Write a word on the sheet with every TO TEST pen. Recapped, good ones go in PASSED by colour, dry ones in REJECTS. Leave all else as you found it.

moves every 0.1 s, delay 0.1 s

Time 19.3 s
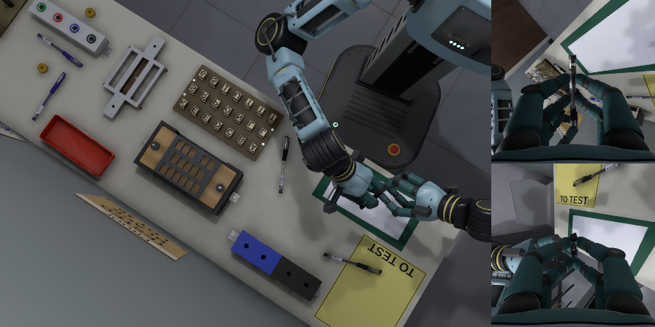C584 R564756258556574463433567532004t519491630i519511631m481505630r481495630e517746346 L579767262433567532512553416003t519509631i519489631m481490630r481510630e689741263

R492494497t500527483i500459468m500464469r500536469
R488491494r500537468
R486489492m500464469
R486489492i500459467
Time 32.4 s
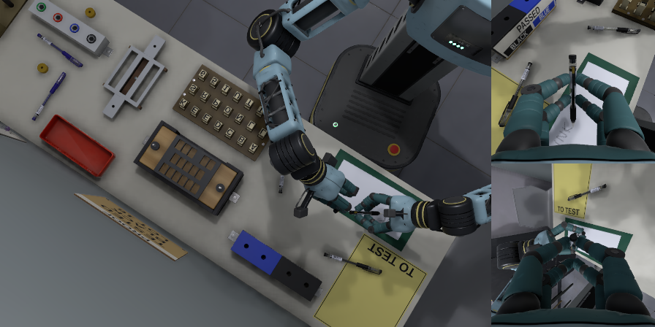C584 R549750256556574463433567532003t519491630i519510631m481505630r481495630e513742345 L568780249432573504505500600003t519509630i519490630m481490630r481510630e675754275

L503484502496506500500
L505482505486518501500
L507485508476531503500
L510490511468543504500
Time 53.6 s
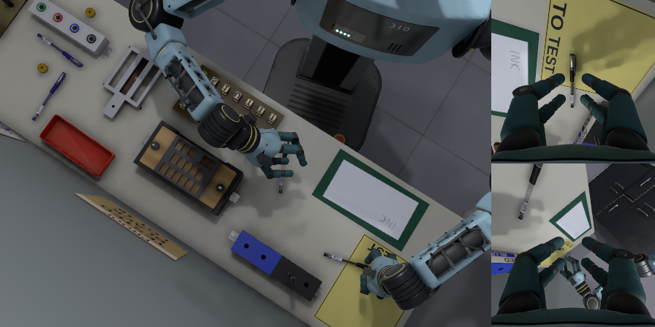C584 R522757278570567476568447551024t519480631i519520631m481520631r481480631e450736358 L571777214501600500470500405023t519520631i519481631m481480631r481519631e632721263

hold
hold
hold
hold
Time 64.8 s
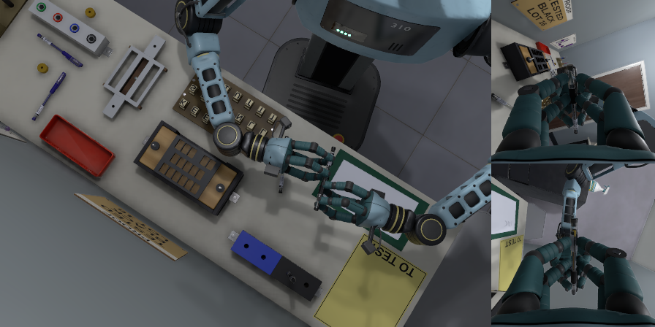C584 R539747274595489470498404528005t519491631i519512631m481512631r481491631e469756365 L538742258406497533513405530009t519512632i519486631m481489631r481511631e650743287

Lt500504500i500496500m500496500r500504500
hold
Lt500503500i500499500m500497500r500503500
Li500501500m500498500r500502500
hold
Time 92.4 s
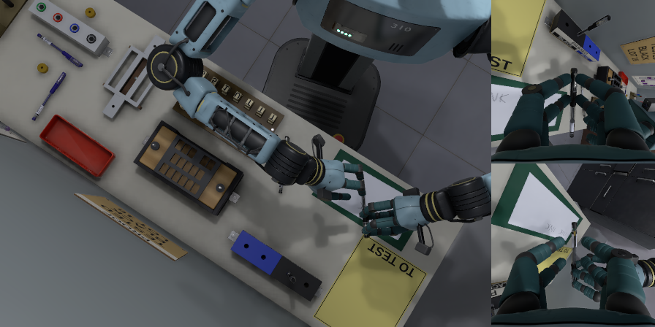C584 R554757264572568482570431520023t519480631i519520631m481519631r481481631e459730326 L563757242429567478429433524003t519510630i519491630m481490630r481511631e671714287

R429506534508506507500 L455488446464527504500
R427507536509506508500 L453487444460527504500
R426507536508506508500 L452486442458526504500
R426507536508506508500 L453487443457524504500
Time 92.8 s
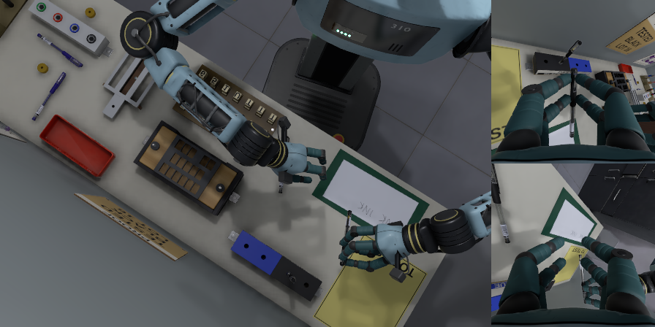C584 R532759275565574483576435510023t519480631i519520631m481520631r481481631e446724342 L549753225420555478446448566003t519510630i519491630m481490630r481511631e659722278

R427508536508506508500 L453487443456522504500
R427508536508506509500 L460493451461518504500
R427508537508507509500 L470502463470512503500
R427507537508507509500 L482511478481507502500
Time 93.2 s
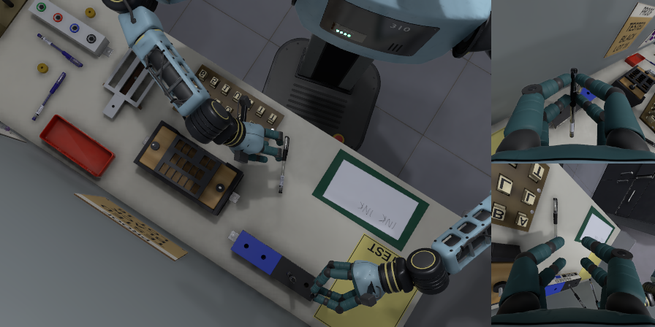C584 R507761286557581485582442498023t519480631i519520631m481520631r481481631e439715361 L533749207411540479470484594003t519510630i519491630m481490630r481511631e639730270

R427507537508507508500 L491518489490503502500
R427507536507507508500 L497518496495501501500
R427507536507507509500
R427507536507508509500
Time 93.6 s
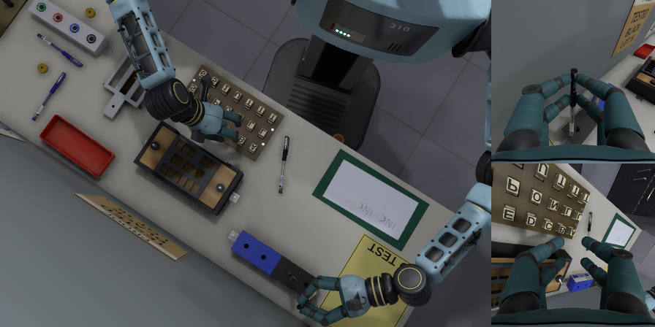C584 R480764300547587488586451486023t519480631i519520631m481520631r481481631e439700382 L528754201409534478477500597003t519510630i519491630m481490630r481511631e630735270

R427507536506508509500
R427507536506508509500e509479525
R426507536506508510500e508485520
R426507536506508510500 Lt500491496m500517491r500481490
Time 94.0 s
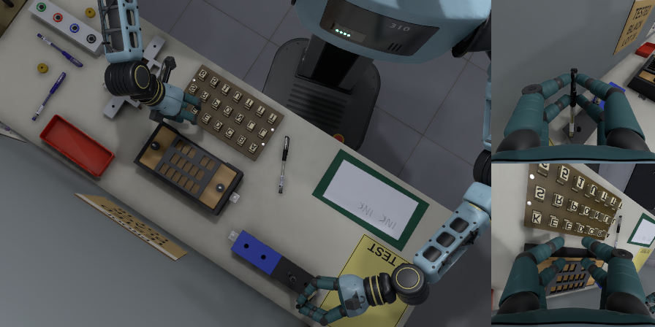C584 R459767310539591490588459476023t519480631i519520631m481520631r481481631e441693389 L528755201409534478477500597003t519510630i519491630m481490630r481511631e630735270

R427508536506508510500
R427508536505508509500
R427508536505508509500
R427507537505509510500
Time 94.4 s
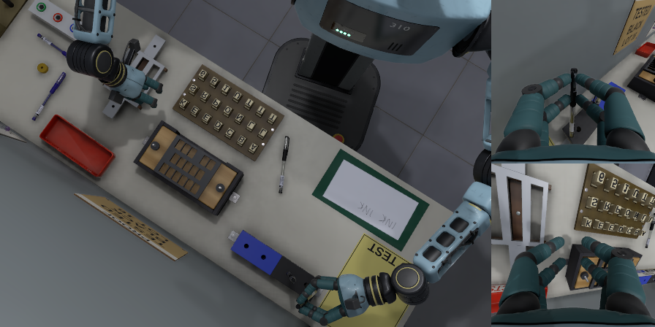C584 R435769322529595493589470466023t519480631i519520631m481520631r481481631e443689393 L528755201409534478477500597003t519510630i519491630m481490630r481511631e630735270

R427507537505509510500
R427507536504509510500
R427508536504508510500
R427508536504508510500
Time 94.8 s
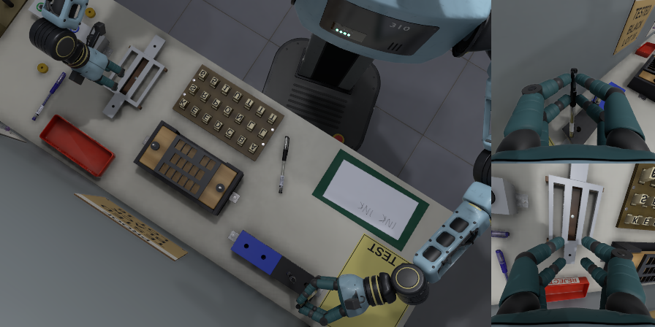C584 R410772334520598495588480456023t519480631i519520631m481520631r481481631e443689393 L528755201409534478477500597003t519510630i519491630m481490630r481511631e630735270

R427508536504509511500
R429508536503509511500
R432510534503508510500
R443514529503507509500
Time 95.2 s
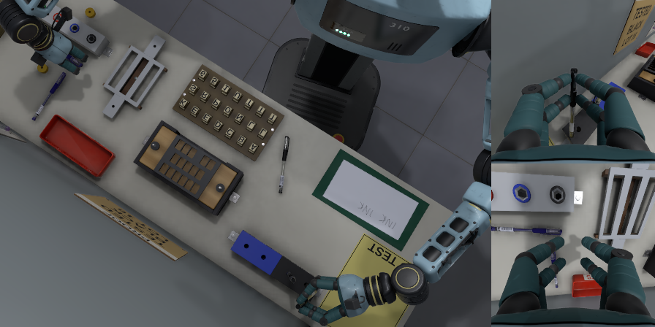C584 R383775347508600497584492446023t519480631i519520631m481520631r481481631e440697386 L528755201409534478477500597003t519510630i519491630m481490630r481511631e630735270

R459520522502505507500
R476525514502504505500
R488527508
R495522505
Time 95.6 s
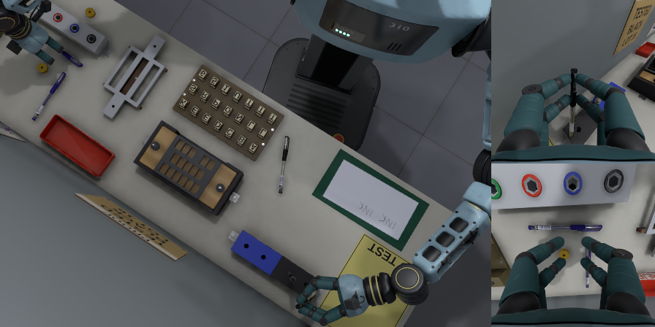C584 R370781354502600499581498442023t519480631i519520631m481520631r481481631e438704379 L528755201409535478477500597003t519510630i519491630m481490630r481511631e630735270

R499514503
hold
hold
hold
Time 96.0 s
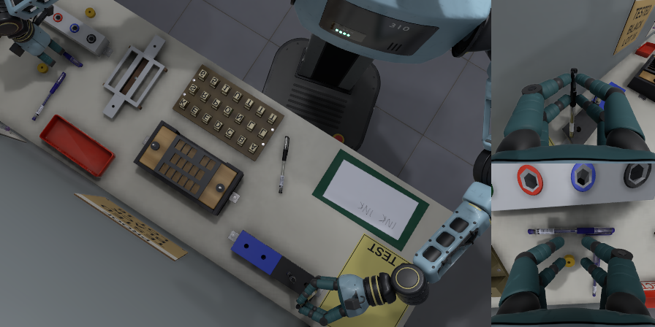C584 R368787355501600500581499441023t519480631i519520631m481520631r481481631e438708375 L528755201409534478477500597003t519510630i519491630m481490630r481511631e630735270

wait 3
R502498500 L502499500
R503498500 L503499500
hold
R503499500 Lt500492497m500518491
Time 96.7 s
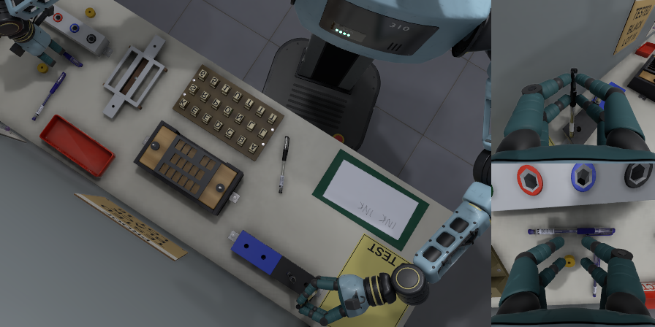C584 R368787355500600500581500441023t519480631i519520631m481520631r481481631e438707376 L528755201409534478477500597003t519510630i519491630m481490630r481511631e630735270

hold
hold
hold
L498500504
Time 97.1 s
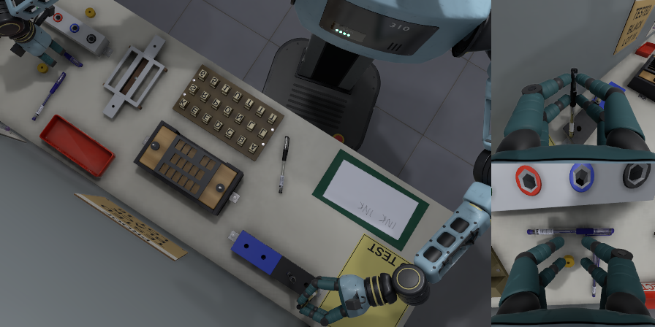C584 R369787354501600500581500441023t519480631i519520631m481520631r481481631e438707376 L528755200409534478477500597003t519511630i519491630m481490630r481511631e630735270

L494501507501500501500
L492502509502499502500
L491502509
L494503507
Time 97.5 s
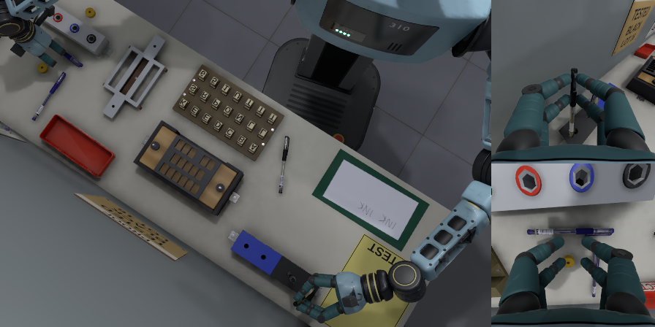C584 R369787354501600500581500441023t519480631i519520631m481520631r481481631e438707376 L526755202409534478476499597003t519511630i519491630m481490630r481511631e630735270

L497505504
L500506502
L501506501
hold
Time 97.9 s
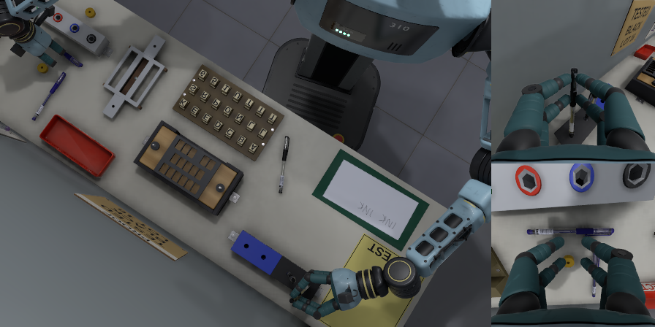C584 R369787354501600500581500441023t519480631i519520631m481520631r481481631e438707376 L525757204408533478476498597003t519511630i519491630m481490630r481511631e629737271

hold
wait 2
L500499500
L498499500
L498499500500500501500
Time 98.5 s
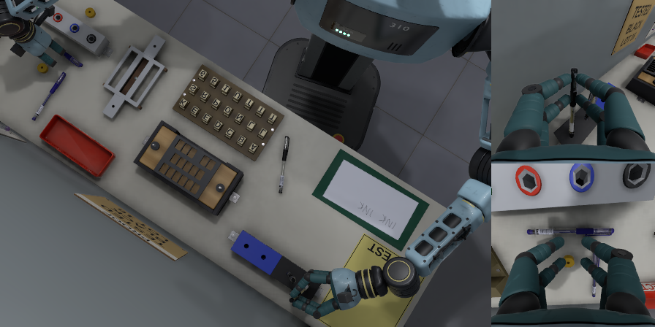C584 R369787354501600500581500441023t519480631i519520631m481520631r481481631e438707376 L525758203408533478476498597003t519511630i519491630m481490630r481511631e629737271

L499499501500500503500
L504499502499500507500
L510499504497500511500
L516499505496500515500
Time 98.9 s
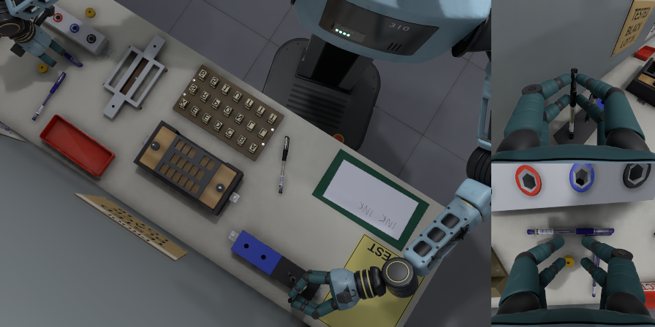C584 R369787354501600500581500441023t519480631i519520631m481520631r481481631e438707376 L524758203407531478476497597003t519511630i519491630m481490630r481511631e628738272

L521500506495500518500
L524502506495500520500
L524503506495500520500
L518502504496500515500
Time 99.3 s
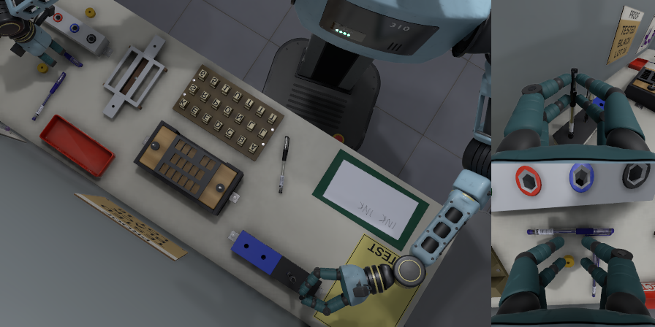C584 R369787354501600500581500441023t519480631i519520631m481520631r481481631e438707376 L530757205403512477477498597003t519511630i519491630m481490630r481511631e629746279

hold
L505500501
hold
hold
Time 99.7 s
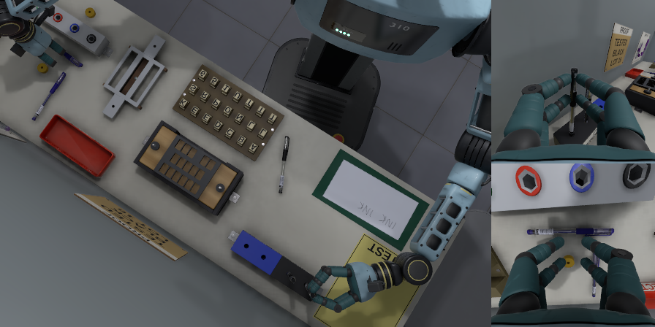C584 R369787354501600500581500441023t519480631i519520631m481520631r481481631e438707376 L534757206403499477477498597003t519511630i519491630m481490630r481511631e627751284

hold
L501505501e500500499
L501510501
L502514501
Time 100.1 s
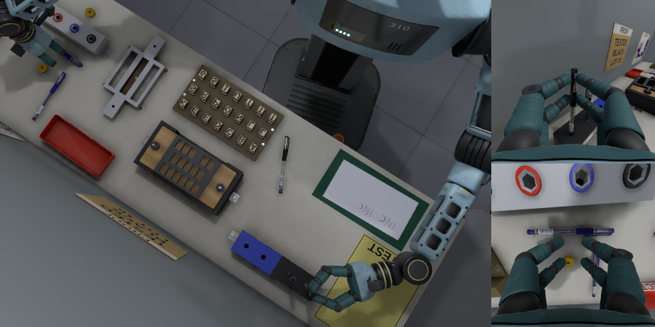C584 R369787354501600500581500441023t519480631i519520631m481520631r481481631e438707376 L534758206403499477477498597003t519511630i519491630m481490630r481511631e627751284

L501515502
L502516501
L501515501t500493497i500512494m500514493r500485493
L501511501t500498499i500504498m500505498r500495498
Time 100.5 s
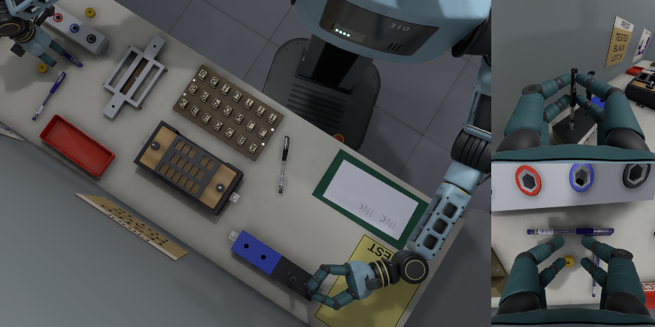C584 R369787354501600500581500441023t519480631i519520631m481520631r481481631e438707376 L534764206403499477477498597003t519511630i519491630m481490630r481511631e626752284

Lt500501500i500499500m500499500r500501500
Lt500503500i500497500m500497500r500503500
Lt500505500i500495500m500495500r500505500
Lt500506500i500492500m500494500r500506500
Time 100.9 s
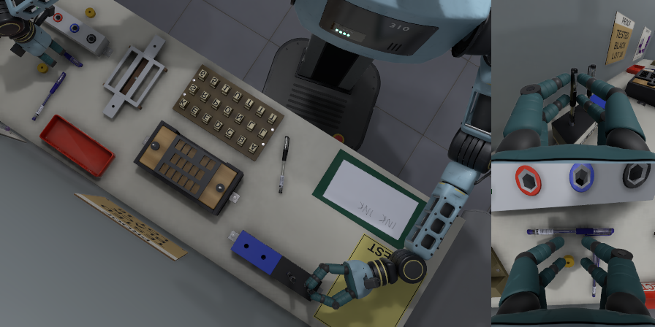C584 R369787354501600500581500441023t519480631i519520631m481520631r481481631e438707376 L534766206403499477477498597009t519514630i519489631m481487630r481513631e624752285

Li500494500
hold
Lt500500501
hold
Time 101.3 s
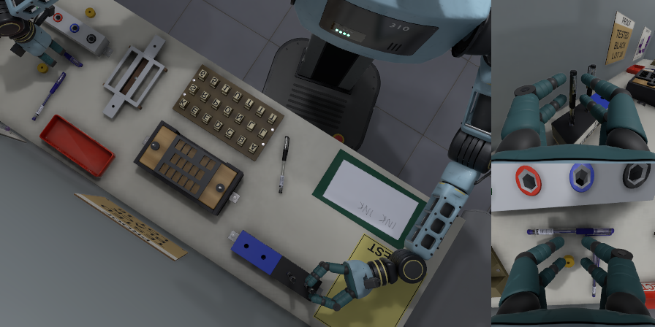C584 R369787354501600500581500441023t519480631i519520631m481520631r481481631e438707376 L534766206403499477477498597020t519519630i519482631m481482631r481518631e624752285

hold
Li500499501
hold
hold
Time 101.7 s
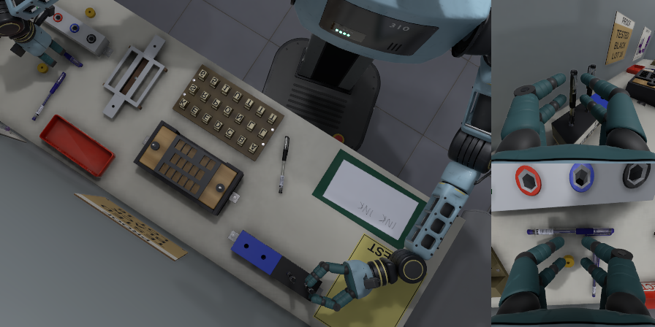C584 R369787354501600500581500441023t519480631i519520631m481520631r481481631e438707376 L534766206403499477477498597020t519518631i519482631m481482631r481518631e624752285

hold
hold
hold
hold
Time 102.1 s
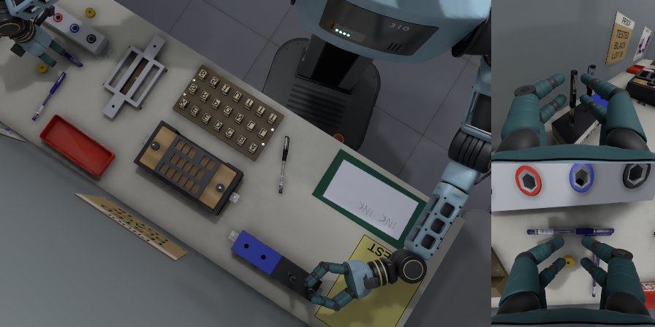C584 R369787354501600500581500441023t519480631i519520631m481520631r481481631e438707376 L534766206403499477477498597021t519518631i519481631m481482631r481518631e624752285

hold
hold
hold
hold
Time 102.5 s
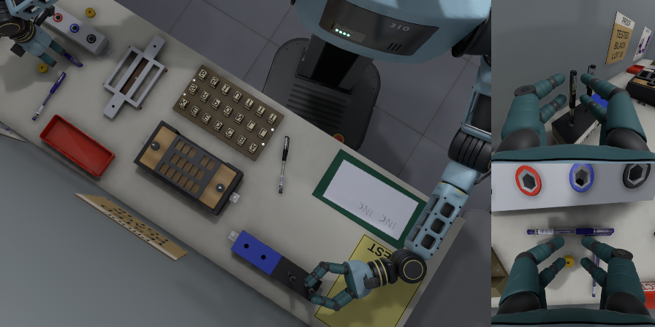C584 R369787354501600500581500441023t519480631i519520631m481520631r481481631e438707376 L534766206403499477477498597021t519518631i519481631m481482631r481518631e624752285

hold
hold
hold
R506503507501500499500 L512499503
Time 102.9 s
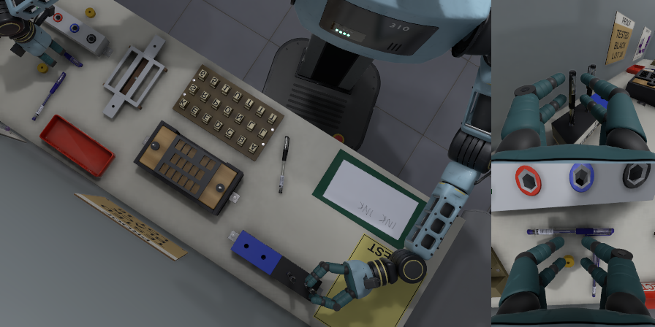C584 R369787354501600500581500441023t519480631i519520631m481520631r481481631e438707376 L534766206403499477477498597021t519518631i519481631m481482631r481518631e624752285

R511507513502500499500 L523499506
R512511515502500499500 L531499508
R511512513 L532499509
R506513507500499500500 L523499507
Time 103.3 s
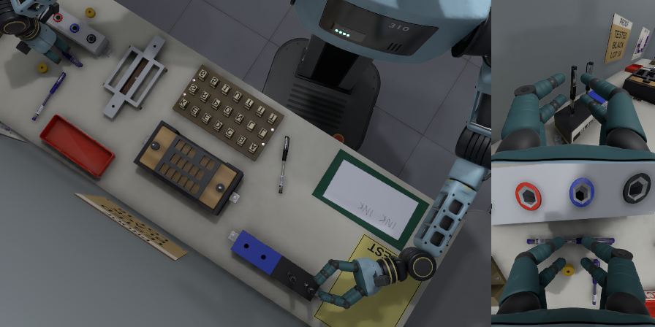C584 R371789358501600502581500441023t519480631i519520631m481520631r481481631e438706379 L541766208403499477477498597021t519518631i519481631m481482631r481519631e629753287

R501513501498498501500
R496509493494497504500
R492503488491496506500 L502500500
R494491490492497505500
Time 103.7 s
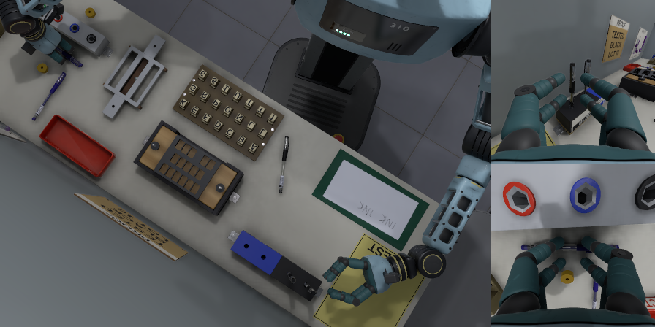C584 R371794357499600498582499443023t519480631i519520631m481520631r481481631e439707379 L545766209403499477477498597021t519518631i519481631m481482631r481519631e633753289

R498481494495501503500
R503479497498515500500
R506484497499530498500
R509490496500546496500
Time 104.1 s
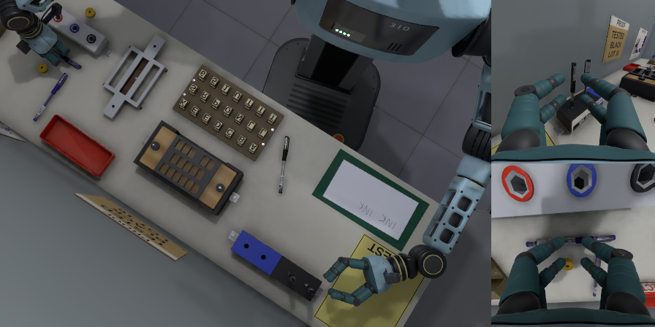C584 R370789355496600493578499437023t519480631i519520631m481520631r481481631e439704381 L545766209403499477477498597021t519518631i519481631m481482631r481519631e633753289

R511494496500557495500
R512497496501564495500
R513498496501566496500
R512498496502566496500
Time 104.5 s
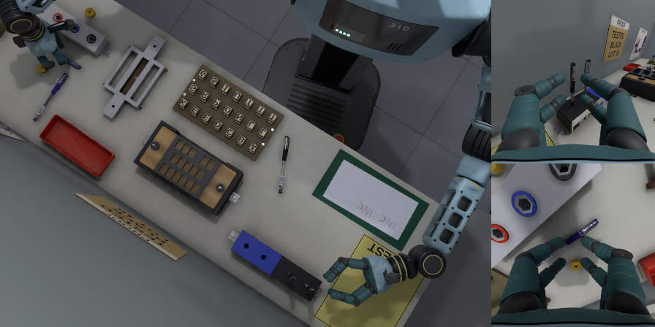C584 R373787353497600496524497403023t519480631i519520631m481520631r481481631e439701383 L545766208403499477477498597021t519518631i519481631m481482631r481519631e633753289

R512498496502563497500
R510499496502553497500
R508499498501540498500
R505499499501524499500
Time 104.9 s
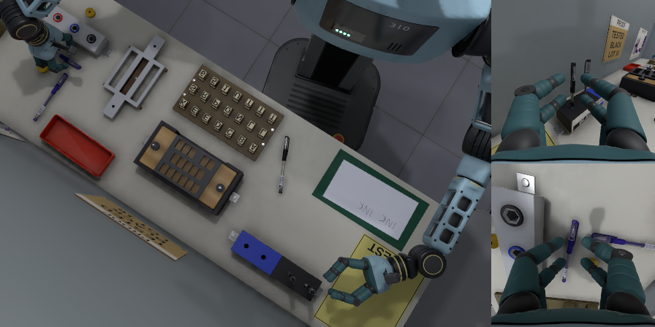C584 R376787352499600499458499409023t519480631i519520631m481520631r481481631e439700384 L545766209403499477477498597021t519518631i519481631m481482631r481519631e633753289

hold
R502498500500504500500
hold
hold
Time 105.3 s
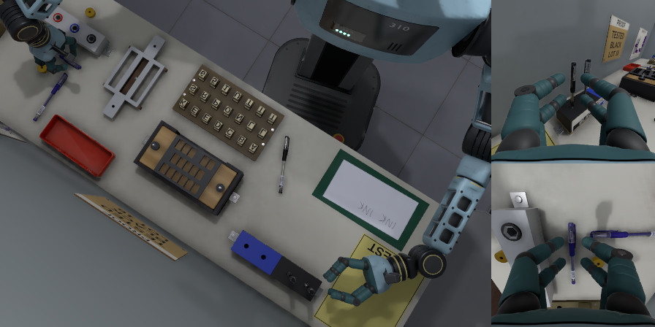C584 R377787352500600500445500417023t519480631i519520631m481520631r481481631e439700384 L545766209403499477477498597021t519518631i519481631m481482631r481519631e633753289

hold
hold
R501499501
hold
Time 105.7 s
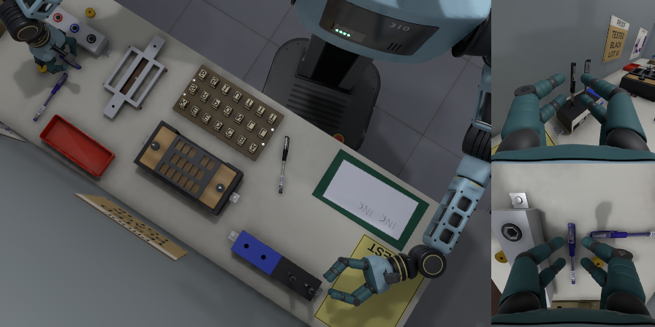C584 R377787352500600500445500417023t519480631i519520631m481520631r481481631e439700384 L545766209403499477477498597021t519518631i519481631m481482631r481519631e633753289

hold
hold
hold
hold
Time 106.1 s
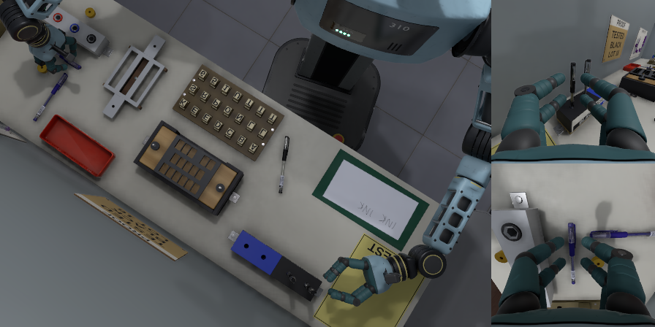C584 R377787352500600500445500417023t519480631i519520631m481520631r481481631e439700384 L545766209403499477477498597021t519518631i519481631m481482631r481519631e633753289

hold
hold
hold
hold
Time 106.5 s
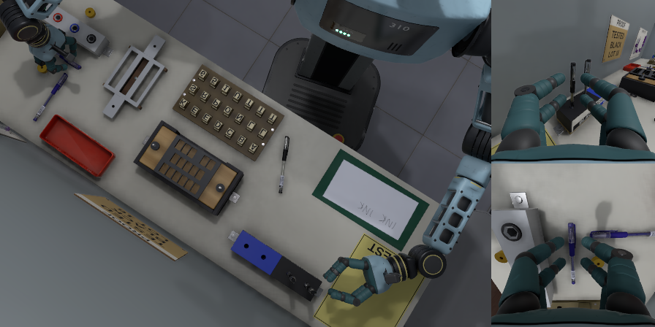C584 R377787352500600500445500417023t519480631i519520631m481520631r481481631e439700384 L545766209403499477477498597021t519518631i519481631m481482631r481519631e633753289

hold
hold
hold
hold
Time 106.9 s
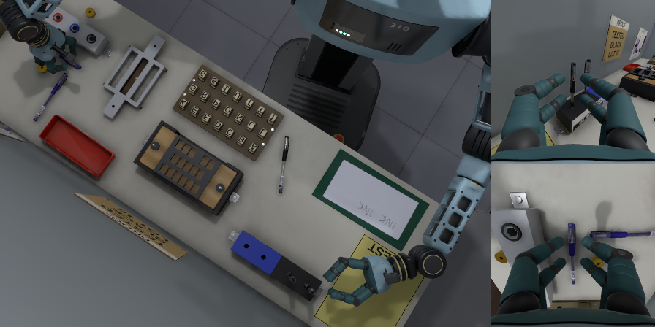C584 R377787352500600500445500417023t519480631i519520631m481520631r481481631e439700384 L545766209403499477477498597021t519518631i519481631m481482631r481519631e633753289

hold
R502505501500499500500
R503510502500497500500
R503514502
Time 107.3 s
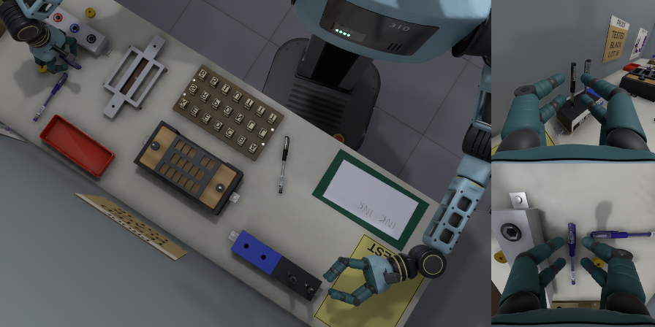C584 R377788352500600500445500416023t519480631i519520631m481520631r481481631e439700384 L545766209403499477477498597021t519518631i519481631m481482631r481519631e633753289

R502514502
R502514502
R501513501
hold
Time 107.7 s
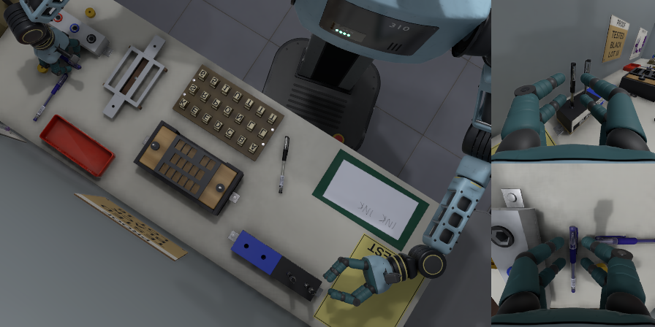C584 R378793352500600500447500415023t519480631i519520631m481520631r481481631e439702383 L545766209403499477477498597021t519518631i519481631m481482631r481519631e633753289

R501504500
hold
Rt500505500i500495500m500494500r500506500
L501499501
Rt500505500i500495500r500506500
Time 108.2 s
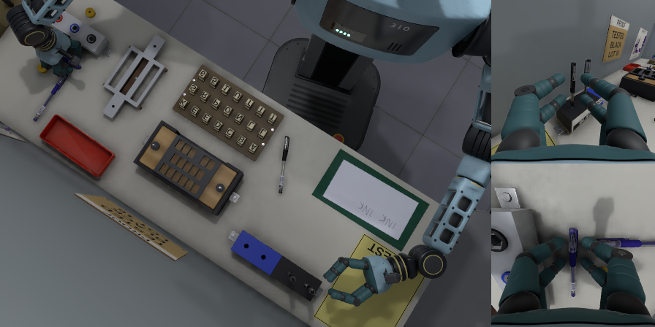C584 R377794352500600500447500415022t519481631i519519631m481519631r481481631e439704382 L545766209403499477477498597021t519518631i519481631m481482631r481519631e633753289

Rt500505500i500494500m500494500r500506500
Rt500505500i500495500m500494500r500506500
Rt500505500i500494500m500494500r500506500
Rt500501500i500499500m500496500r500501500
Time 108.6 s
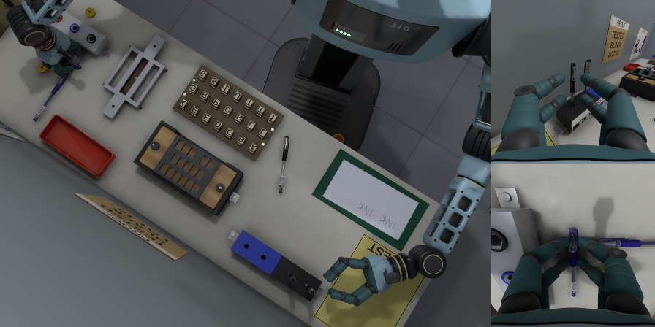C584 R377794352500600500447500415009t519488631i519513631m481512632r481488632e439704382 L545766209403499477477498597021t519518631i519481631m481482631r481519631e633753289

Rt500503498i500494497m500494497r500506497
Rt500505497i500492496m500491496r500509496
Rm500492496
R502500501
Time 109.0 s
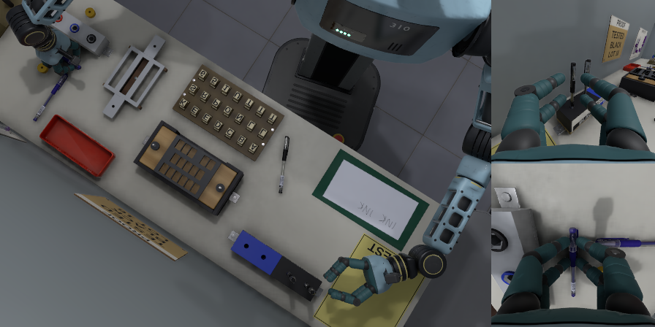C584 R377794352500600500447500415006t519489631i519511631m481511631r481489631e439704382 L545766209403499477477498597021t519518631i519481631m481482631r481519631e633753289

hold
Rt500504499r500508497
hold
hold
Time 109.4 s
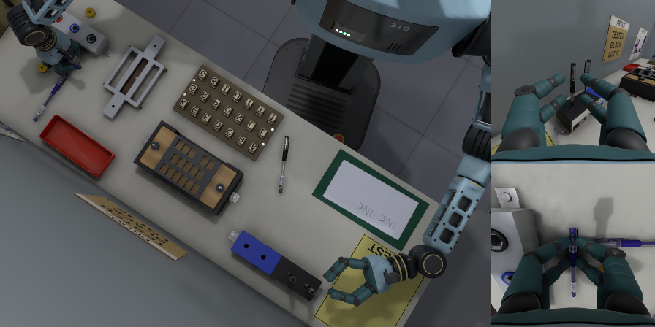C584 R378794352500600500447500415006t519489631i519511631m481511631r481489631e439704382 L545766209403499477477498597021t519518631i519481631m481482631r481519631e633753289

R501495501
R501488501
R501476500
R504466498
